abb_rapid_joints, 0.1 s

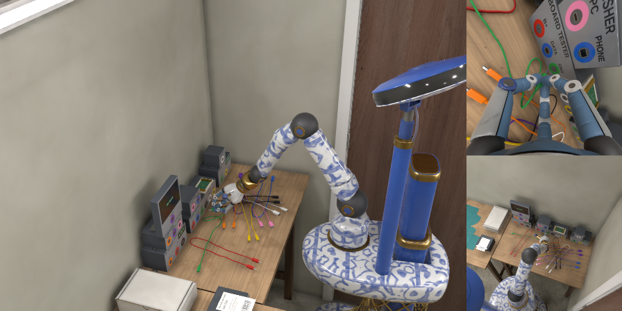R joints 17 29 0 122 128 24 -85, 609 -91 906, 72 10 -68, 43 -84 33, 3, tips 0 -12 145, 3 2 145, -10 7 146. Torso joints 508. Base. Camera 140 1453 2189, 20 -82 -54, -98 -21 -4
MoveAbsJ [17.3,29.4,-0.3,121.7,127.9,23.7,-85.4], vmax, fine, tool0;
g_MoveTo 3.0;
Set_thumb [0.0,-12.1,145.4];
Set_index [3.2,1.9,144.7];
Set_middle [-10.4,7.2,145.6];
Set_torso [507.9];
Set_base [0.0,0.0,0.0];

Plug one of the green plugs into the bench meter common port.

MoveAbsJ [17.7,30.6,-4.5,120.1,135.9,21.4,-88.1], vmax, fine, tool0;
g_MoveTo 0.0;
Set_thumb [0.0,-3.3,140.7];
Set_index [0.6,0.0,143.1];
Set_middle [-1.5,-1.6,139.8];
Set_base [-0.2,0.0,0.0];
